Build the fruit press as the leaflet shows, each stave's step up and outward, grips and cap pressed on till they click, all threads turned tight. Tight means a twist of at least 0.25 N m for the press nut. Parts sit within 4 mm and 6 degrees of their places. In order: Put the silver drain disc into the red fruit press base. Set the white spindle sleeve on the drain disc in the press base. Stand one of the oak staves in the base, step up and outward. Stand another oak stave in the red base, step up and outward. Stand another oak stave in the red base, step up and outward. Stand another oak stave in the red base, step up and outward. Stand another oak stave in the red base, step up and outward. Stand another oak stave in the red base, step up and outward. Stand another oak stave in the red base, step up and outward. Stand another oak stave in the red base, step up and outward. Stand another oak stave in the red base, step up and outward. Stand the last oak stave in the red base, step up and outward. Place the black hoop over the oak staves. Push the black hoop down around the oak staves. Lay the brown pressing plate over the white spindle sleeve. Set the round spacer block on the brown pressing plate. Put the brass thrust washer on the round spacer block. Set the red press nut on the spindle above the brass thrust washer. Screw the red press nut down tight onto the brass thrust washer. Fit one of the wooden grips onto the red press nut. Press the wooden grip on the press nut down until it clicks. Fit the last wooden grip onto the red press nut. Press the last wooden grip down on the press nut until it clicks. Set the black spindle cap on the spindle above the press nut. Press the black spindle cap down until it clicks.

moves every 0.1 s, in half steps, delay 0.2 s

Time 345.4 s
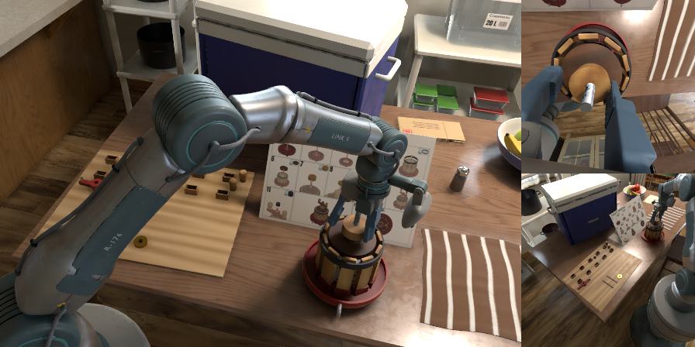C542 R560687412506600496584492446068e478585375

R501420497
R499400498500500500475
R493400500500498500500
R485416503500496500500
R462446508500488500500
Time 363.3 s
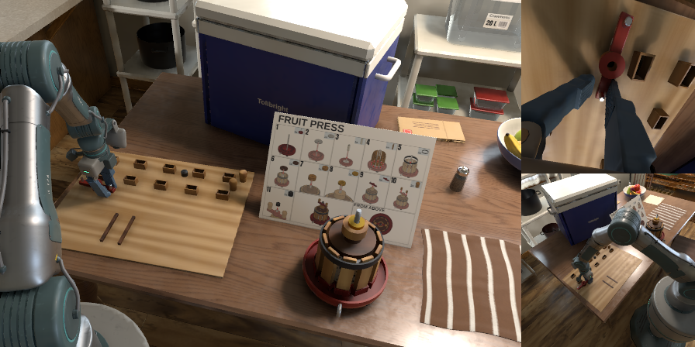C542 R393730491503600509529490595023e401594422

hold
hold
hold
hold
R503492495
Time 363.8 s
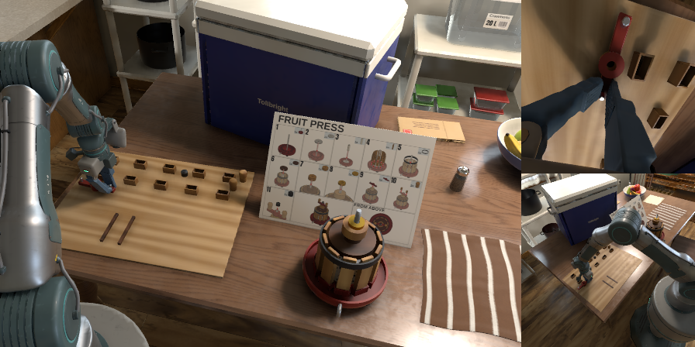C542 R393729491503600509529491595010e401594422

R502480493
R504482486
R504494480
R503508484
R502512493
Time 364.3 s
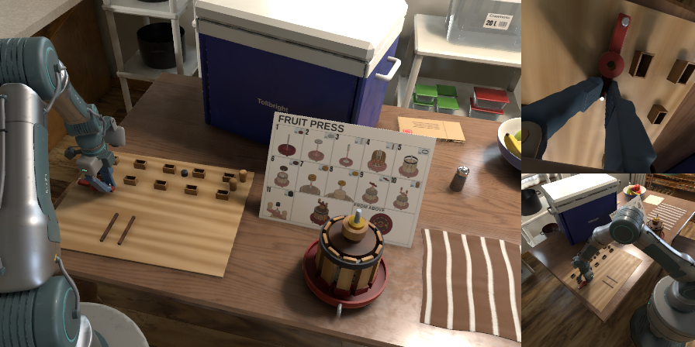C542 R393727489504600509529490595010e401591420

R501510497
hold
hold
R501504497499500498516
hold
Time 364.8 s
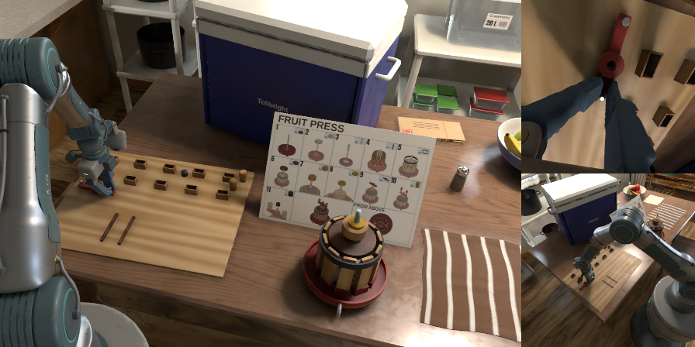C542 R394729488502600509529491595010e401592421

hold
hold
R501490497502500499500
R502468499
R501448502
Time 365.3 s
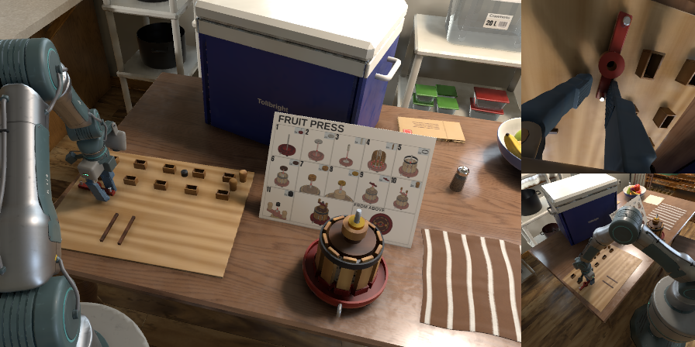C542 R394730488503600509529491595026e401592421

R499436504498500501500
R488444508494500502520
R470462518490500503500
R461486523487500504500
R462498520487500504500
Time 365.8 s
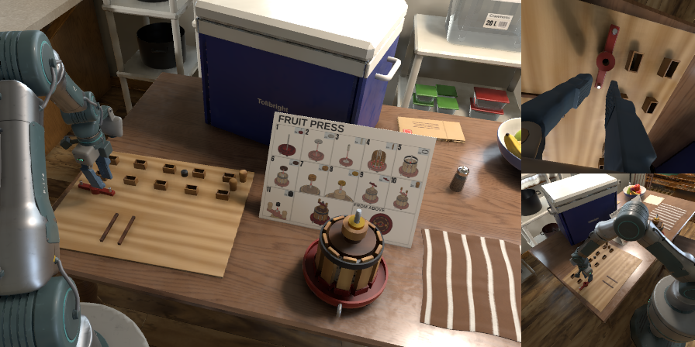C542 R392717489503600507529493595026e402587416

R474502512
R489500504497500503500
hold
R501496497500500500500
R501496497
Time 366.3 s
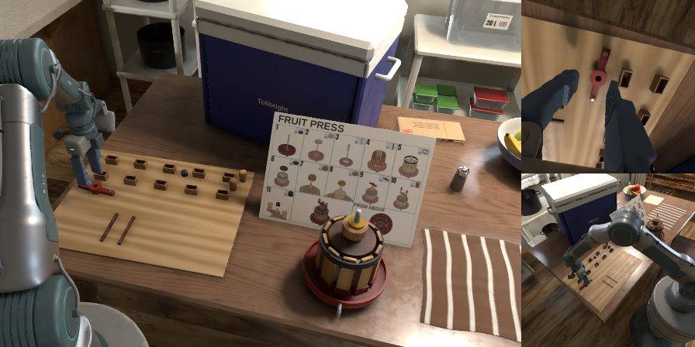C542 R385717493500600499529501596046e399592421

hold
hold
R502498499
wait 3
R501516496
R501536496501502502500
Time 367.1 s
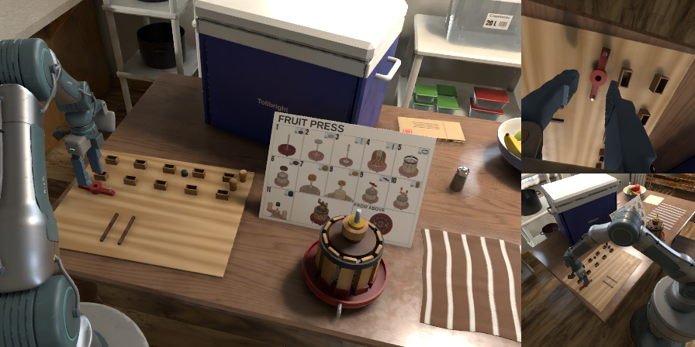C542 R385717493500600499529501596046e399592421

R501548496
R501546496500500500497
R500534494
R501520496
R501508496
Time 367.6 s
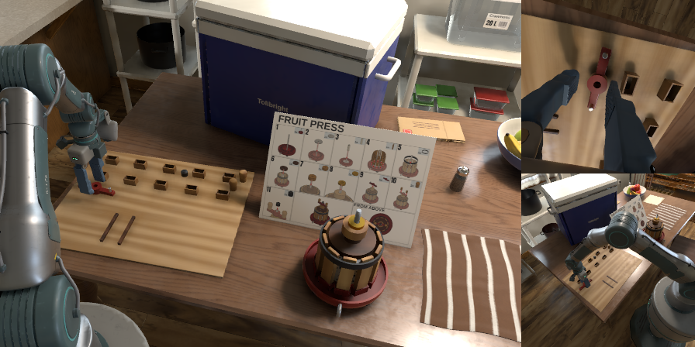C542 R385726493500600499530501595046e398597424

hold
hold
R501498497501500502460
R501498497501500502460
R501498497500500500466
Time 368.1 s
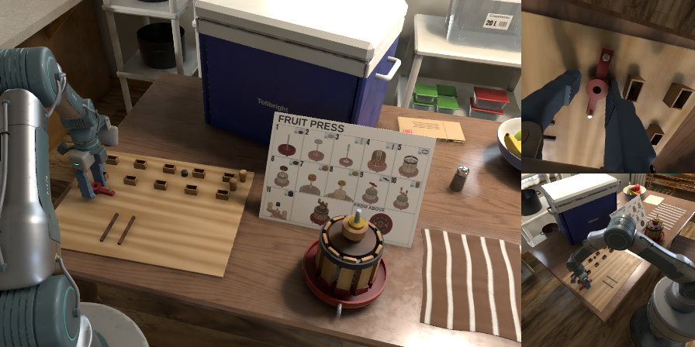C542 R385729492500600499530501595043e398598425

hold
hold
hold
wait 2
R505476496
R515454493
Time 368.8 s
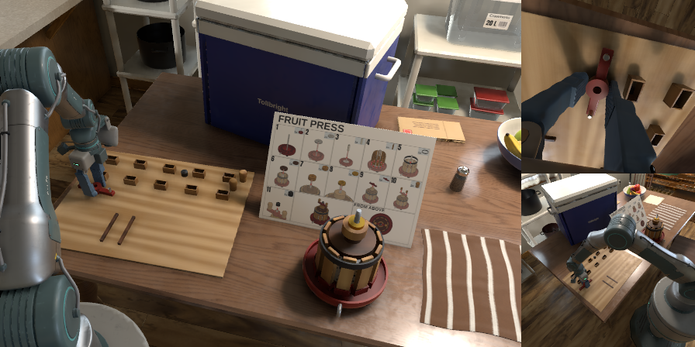C542 R385729492500600499530501595033e398598425

R541436483502498499500
R566434471500496500500
R589434462500496500500
R600438457498496501500
R605442455498494501500
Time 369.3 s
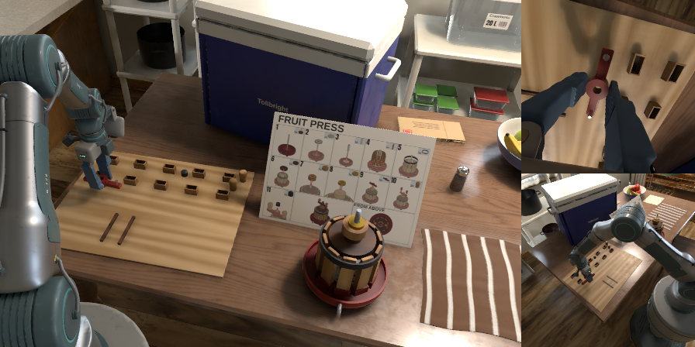C542 R394717488500600500528500596033e402590419

R607444453500494500500
R607448452499494498500
R610450453499494498500
R610452454498494499500
R610452452498494499500
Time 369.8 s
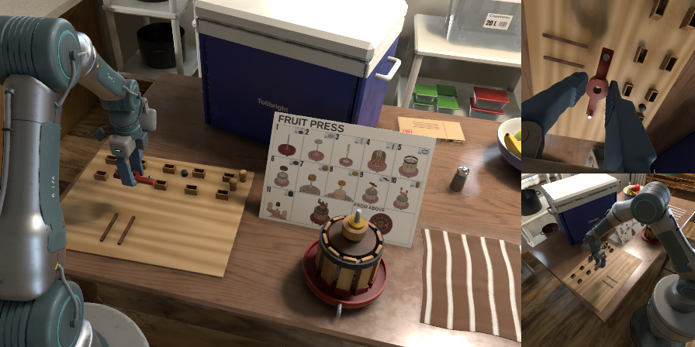C542 R422703477499600500523500597033e416576406

R610454453500494498500
R610454452500494498500
R611456451500494498500
R611456452500494498500
R611458452498494498500
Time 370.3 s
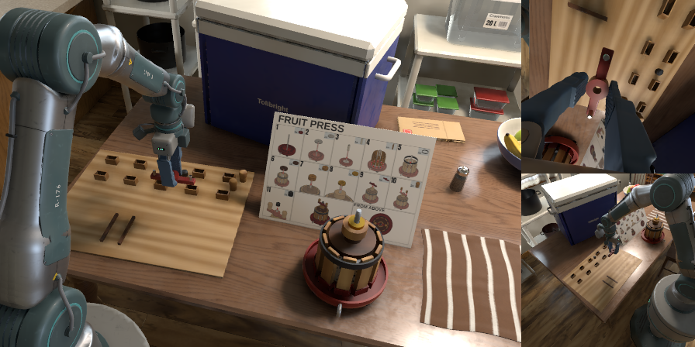C542 R451692465499600500518500598033e428569394

R612458453498494498500
R612460452500494498500
R612460451500494498500
R612460451500494498500
R611462450498494498500
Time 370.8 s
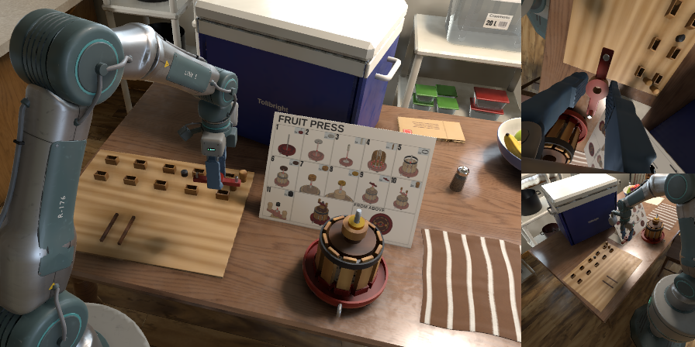C542 R480682453499600500512500599033e438566384

R611462451498494498500
R612464451500494498500
R612466450500494498500
R612468449500494498500
R613468450500494498500
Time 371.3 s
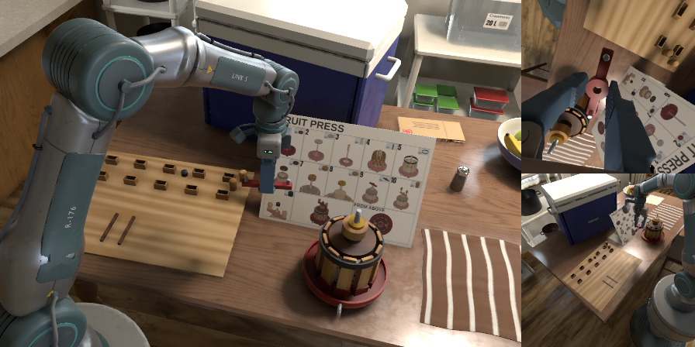C542 R509673440498600500507500600033e448567379

R612472452500494498500
R610474451498494498500
R608480451498494498500
R597488456500494498500
R580496463
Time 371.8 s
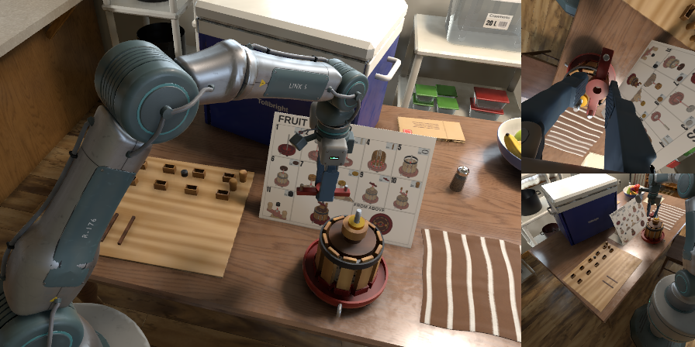C542 R539666428499600500501500600033e463574376

R554506474500498498500
R532514482
R514510492
hold
hold
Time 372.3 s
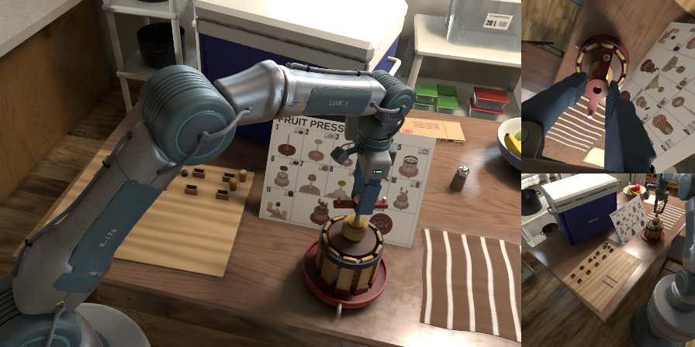C542 R556668421499600500498500600033e475582376

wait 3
R496496498
R494496498
R494496498
hold
hold
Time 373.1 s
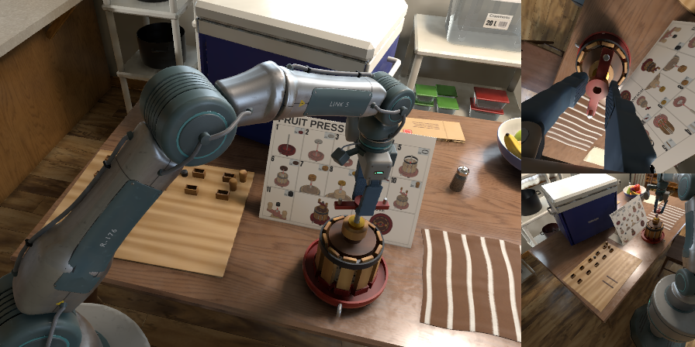C542 R556668421499600500498500600033e475582376

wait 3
R496506498498498502500
R496514498
R498518498
R498514498
hold
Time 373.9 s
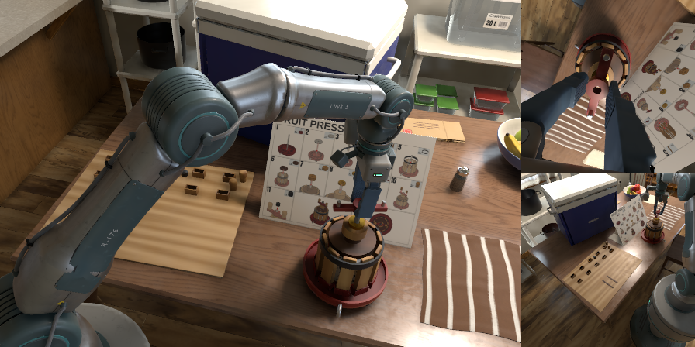C542 R555670421498600499498501600033e475583376

hold
hold
hold
R498504498
R498512498
R496514498
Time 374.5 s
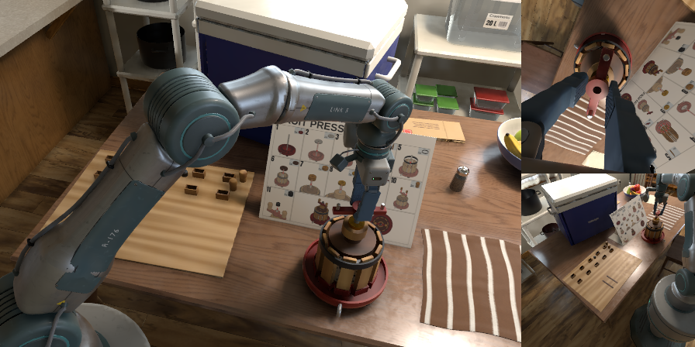C542 R555672421498600499498501600033e476583376

R496508498
hold
hold
R500498498500514500500
R502498498500530500500
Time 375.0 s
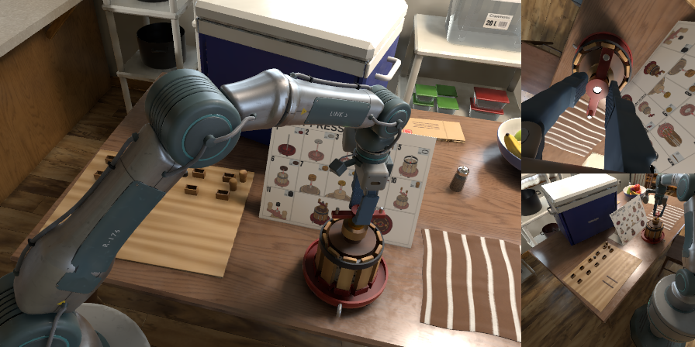C542 R555675421498600499497501600033e476584377

R504498496500546500500
R506498496498558500500
R507498495498566500500
R507498494499568498500
R506498493499568498500
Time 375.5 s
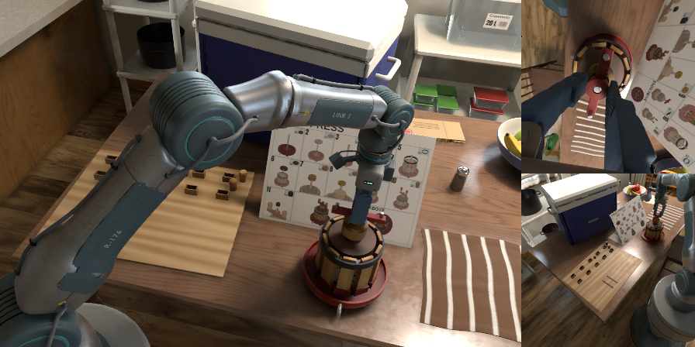C542 R557675420498600500534501594033e477585377

R505498492497568499500
R504500489498568501500
R503500489500568500500
R501498488498568499500
R500498488498566499500
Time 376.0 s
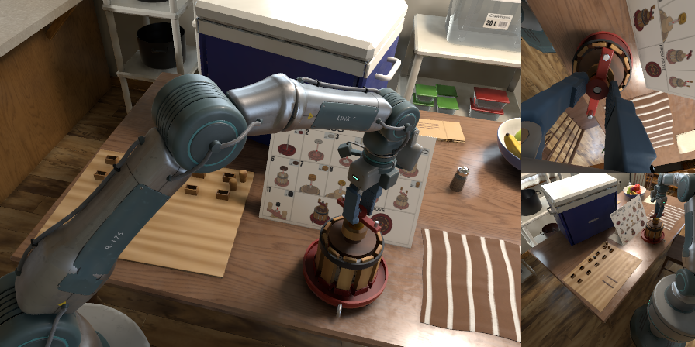C542 R559675419498600500583501556033e478585376

R500498489498562499500
R499498489500556500500
R497498491500544500500
R498498494500530500500
R498498496500516500500
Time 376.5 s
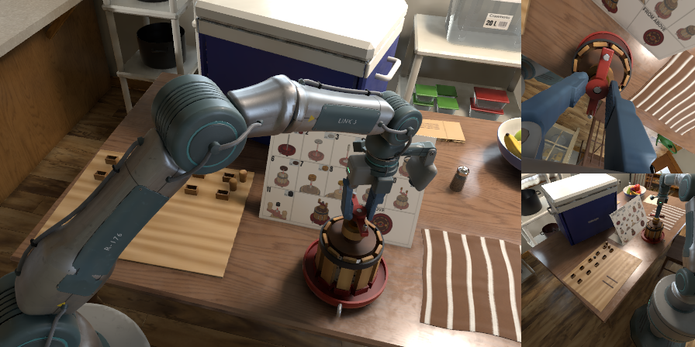C542 R559675417499600501600501503033e478585375

hold
hold
R498500498500500500531
hold
hold
hold
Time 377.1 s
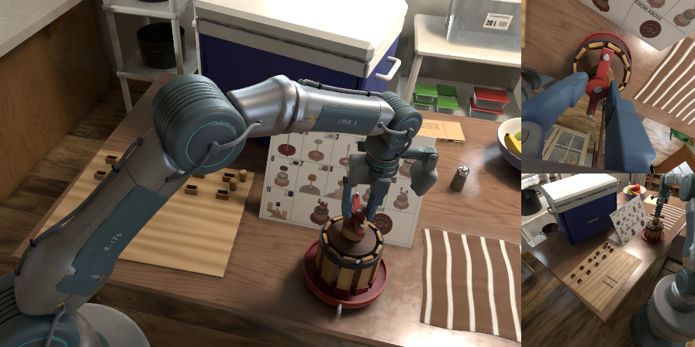C542 R559675416499600501600501493033e478585374

hold
hold
R500496498500498502526
R510494497499500510500
R522494492499500516500
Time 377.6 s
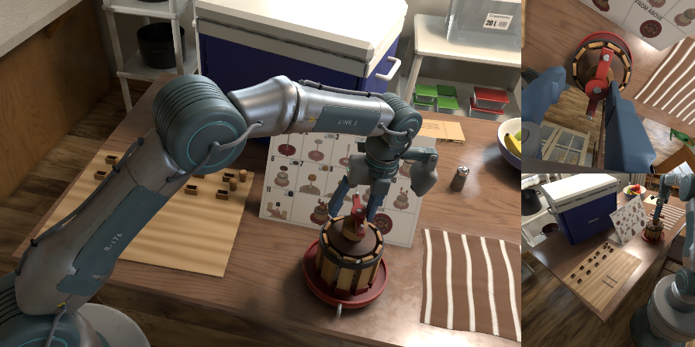C542 R560676416499600500600501493069e478585374

R524496476501494518500
R513498459501488516500
R483496447500484508500
R454496449500482502500
R428494464500480500500
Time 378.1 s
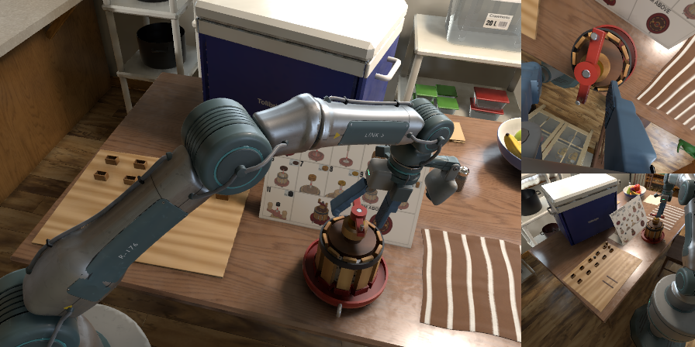C542 R564676411485599500599515499090e487594374

R418498485500478500500
R419498516500476502500
R431498542500476500500
R455498568498476500500
R480498578500478502500
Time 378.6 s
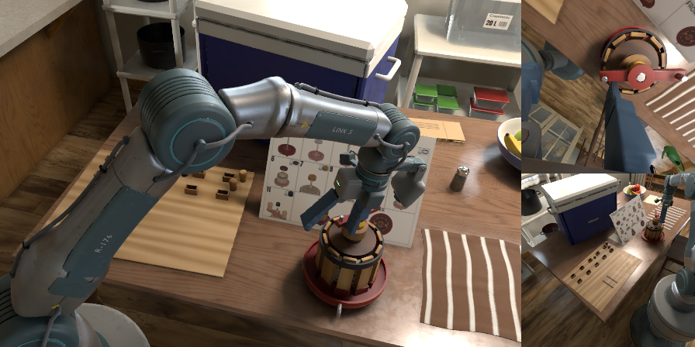C542 R548675406485599498598515516090e475580370

R512500577500478502500
R539500566500478500500
R563498545502476501500
R578498520502476501500
R581500485501478498500
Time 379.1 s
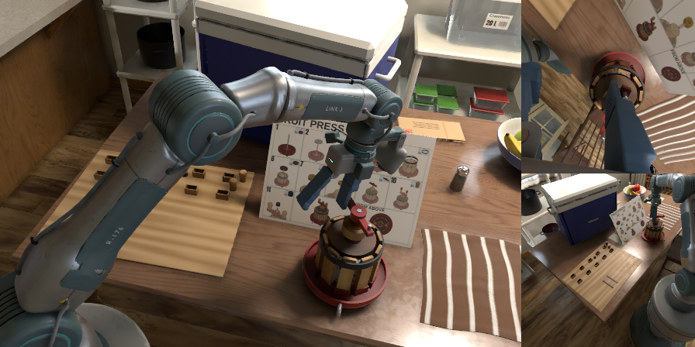C542 R547676426486599493591515538090e477586381

R572500458501478498500
R549498431501478498500
R527498416501476498500
R494496415501476498500
R466496421500478500500
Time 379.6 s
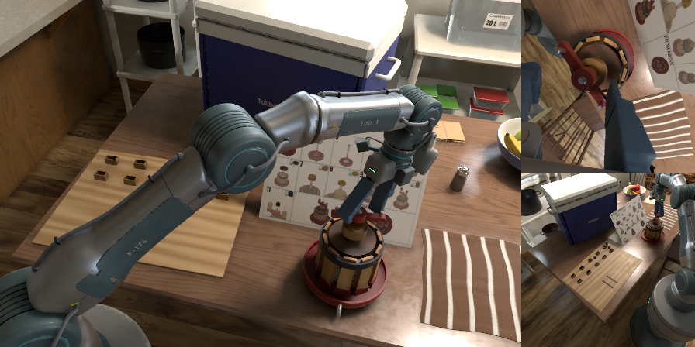C542 R565677418487599491581515557090e489601381

R438496443500478500500
R422496464500478500500
R416496498499476499500
R422498526499476501500
R442500555499476501500
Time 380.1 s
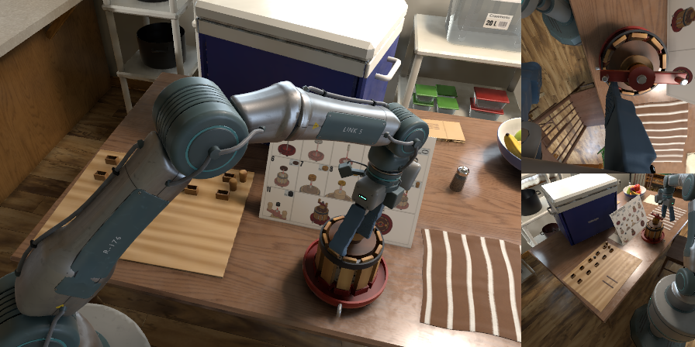C542 R553676403490599490567514573090e479584372

R464498573500478500500
R495498581500478500500
R522498575501478502500
R550500558501476502500
R569500537500476500500
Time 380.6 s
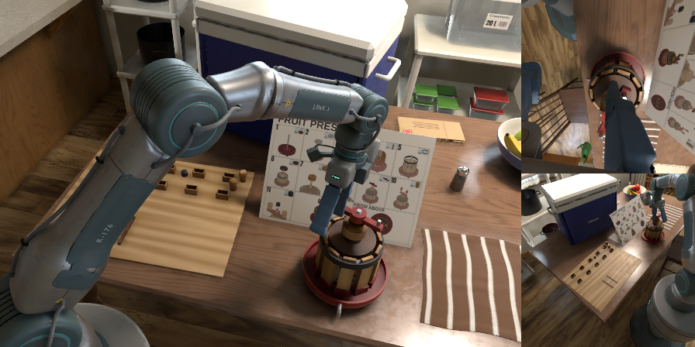C542 R544677420492599487550515585090e472581378

R580500506502478499500
R580498477502478499500
R566496445502478499500
R544498427502476499500
R512498417501476497500
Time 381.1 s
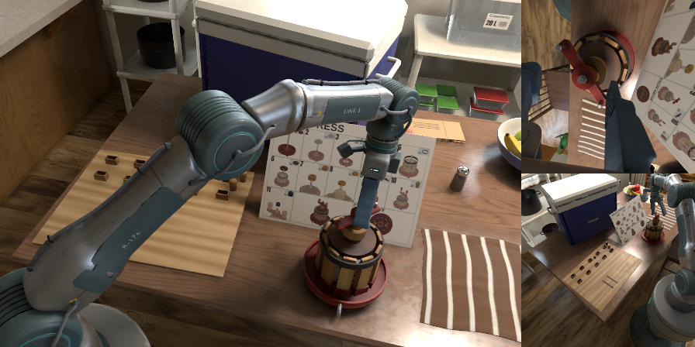C542 R563677424494599486531515594090e484597385

R484498417499478498500
R454496430500478498500
R434496449500476500500
R419496481498476500500
R416498509498478500500
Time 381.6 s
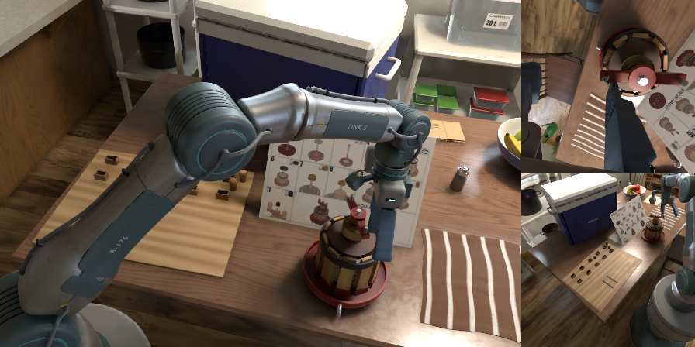C542 R561677405498599486510514599090e481588375

R430498543500478500500
R448498562500478500500
R477498577500478502500
R504498581500476502500
R536500571500476500500
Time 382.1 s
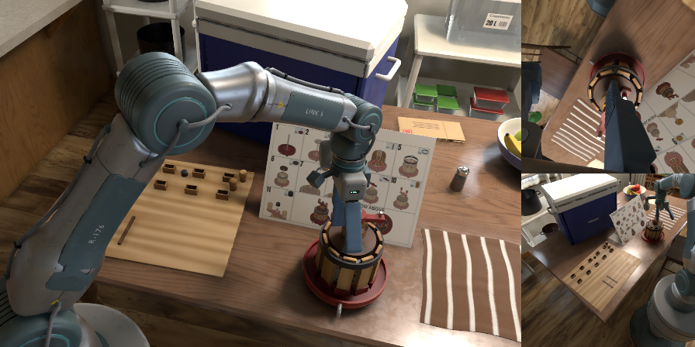C542 R544678412501599485490515598090e469577375

R560500555500476500500
R577500525502478500500
R582498497502478501500
R574498462502478499500
R557498440501476498500
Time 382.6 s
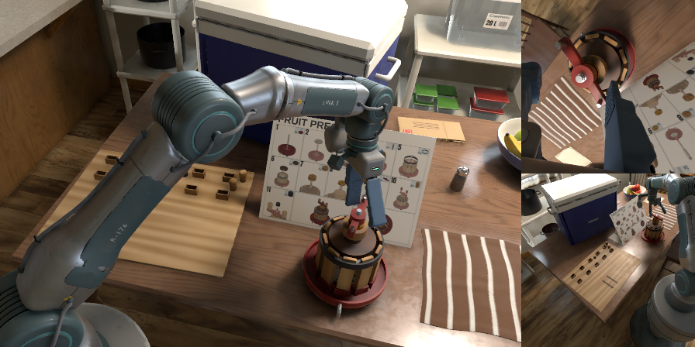C542 R557678427503599486469515594090e477589385

R531496422501476498500
R503496416501478498500
R470496422501478498500
R444498437500478500500
R426498464498476499500
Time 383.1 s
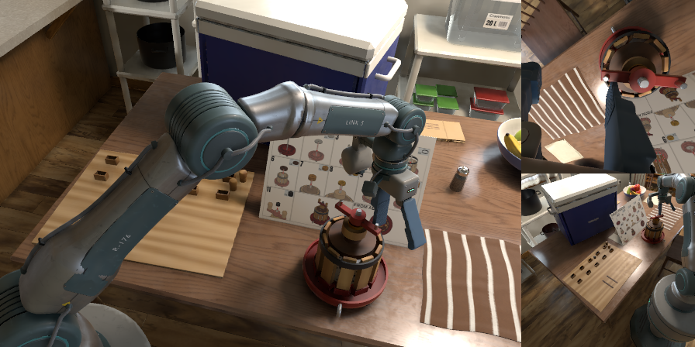C542 R567678410506599488449514585090e482589377

R418498493498476499500
R421496526500478500500
R434498549499478502500
R459498571499478502500
R485500580500478503500
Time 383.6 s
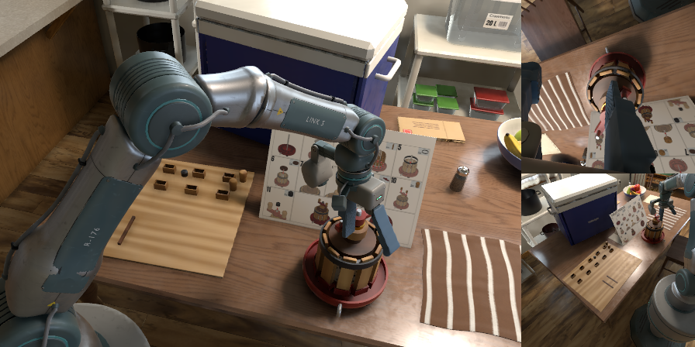C542 R548678407509599490433514573090e468575371

R517500578501478501500
R540498566501478501500
R551498544502480499500
R552498523502484499500
R543496506502488499500
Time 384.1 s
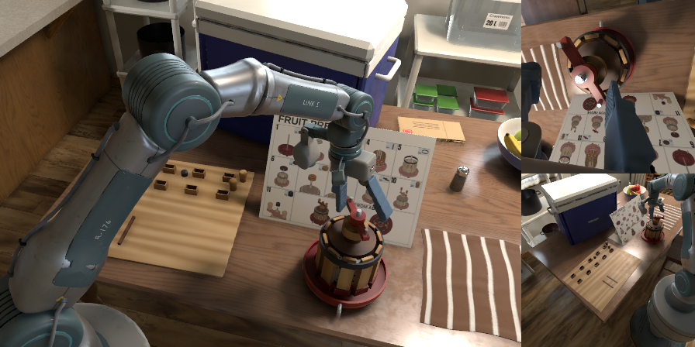C542 R550679426510599491419513557090e469580380

R531496499502490499500
R499496494
R472494491
R457492482502500503500
R458494469504500507474
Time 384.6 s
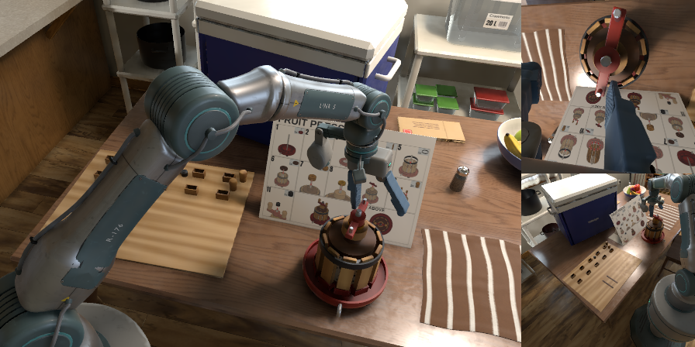C542 R557679427511599493414513550090e475586382

R474494460509500516500
R487494461512500521500
R496496474
R497498490503500505500
R496496500
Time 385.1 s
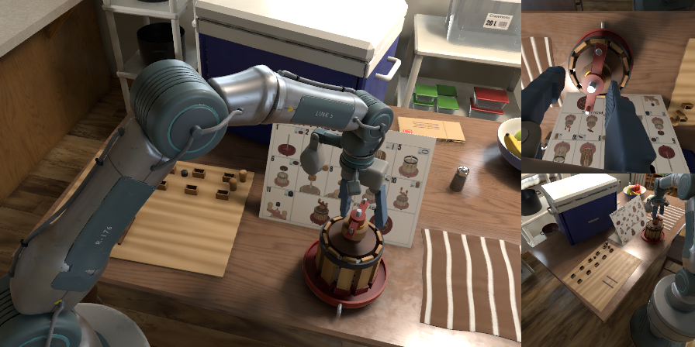C542 R551678419500600499414500550064e472580376

hold
hold
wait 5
R501500495500496500482
R506502490500490500460
R504502491500492500460
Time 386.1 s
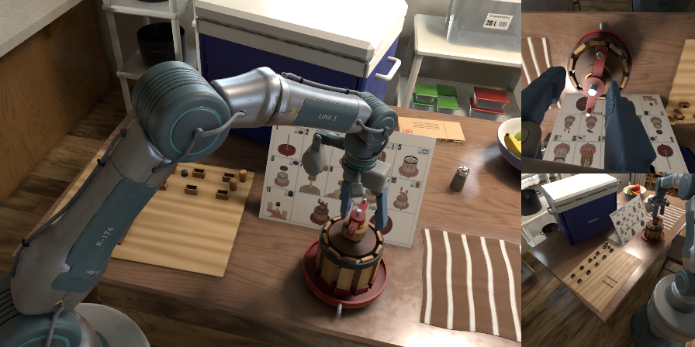C542 R550678419499600500414500550064e473580375

R500498496500496500460
R499496498500500500465
hold
hold
R498496501500512500500
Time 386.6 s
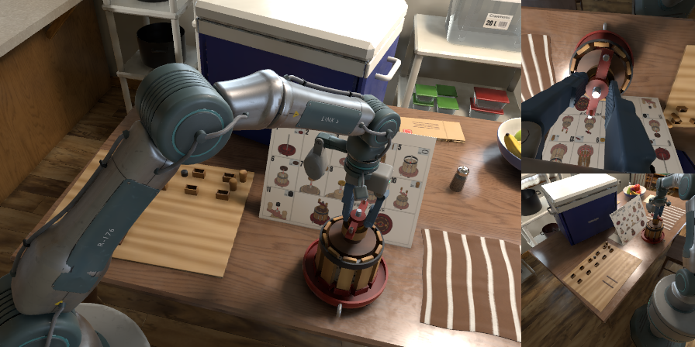C542 R551679418499600499411499546033e474581375

R501496502500528500500
R502498503500546500500
R503498505502558499500
R504498505502564499500
R506498503500566500500
